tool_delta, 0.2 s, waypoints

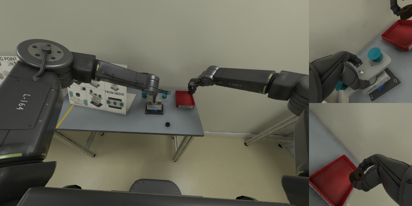R 239 452 502, 0 100 0, -10 0 99, 27, tips 12 18 104, 20 58 105, 6 58 105, -9 36 47, -18 35 43. L -1 442 427, -1 100 1, -4 1 -100, 44, tips 13 -10 104, 20 -67 105, 5 -67 106, -8 -35 47, -18 -34 43. Base. Head 3 49. Camera 553, 0 75 66, 100 0 0

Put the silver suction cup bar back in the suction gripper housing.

R500500500500500501485t501514497i499493498m500492497r501499500l500500500 L500501502500501501504t500502500i500497500m500497500r500500500l500500500 B500499500 E504498
